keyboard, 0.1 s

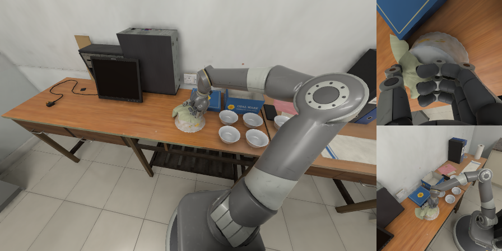R 42 544 588, -17 97 18, 66 24 -71, 51, tips 0 -100 172, 30 -24 122, 0 -25 119, -30 -26 120. Base. Head -5 48. Camera 1362, 0 74 67, 100 0 0

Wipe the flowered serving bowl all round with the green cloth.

> s1 x16
